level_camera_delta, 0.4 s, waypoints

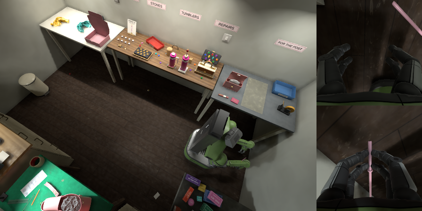R 1116 2103 182, 0 100 0, -51 0 86, 2, tips 19 -7 146, 18 11 146, -18 11 146, -18 -7 146. L 1207 2032 396, 5 100 -2, -44 0 -90, 90, tips 18 53 147, 18 -53 147, -18 -53 147, -18 53 147. Base. Camera 2202, 1 88 47, 100 -1 0

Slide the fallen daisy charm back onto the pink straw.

R500500500500500500498t500517491i500474486m500475487r500523486 L500500500500500500500 B418498501
